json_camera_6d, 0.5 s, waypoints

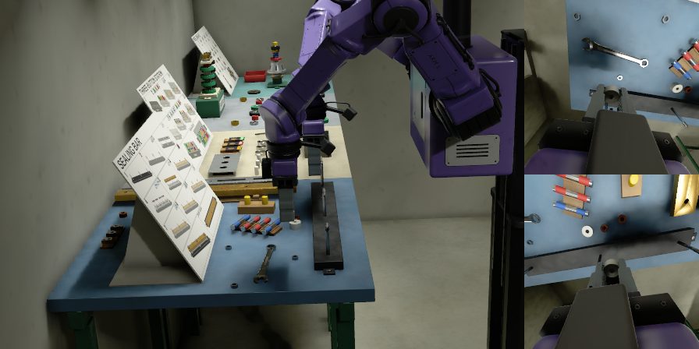R 124 -16 1708, 6 95 32, 5 -32 95, 25. L 51 77 1479, 5 95 32, 5 -32 94, 27. Base. Camera 655, -6 -95 -31
{"right": {"position": [0.124, -0.016, 1.708], "rotation": [-0.997, 0.044, 0.064, 0.046, -0.320, 0.946], "gripper": 0.025}, "left": {"position": [0.051, 0.077, 1.479], "rotation": [-0.997, 0.035, 0.067, 0.052, -0.323, 0.945], "gripper": 0.027}, "base": [0.000, 0.000, 0.000]}

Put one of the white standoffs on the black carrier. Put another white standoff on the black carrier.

{"right": {"position": [0.140, -0.019, 1.670], "rotation": [-0.997, 0.047, 0.064, 0.046, -0.315, 0.948], "gripper": 0.023}, "left": {"position": [0.128, 0.050, 1.466], "rotation": [-0.997, 0.045, 0.069, 0.051, -0.321, 0.946], "gripper": 0.022}, "base": [0.000, 0.000, 0.000]}
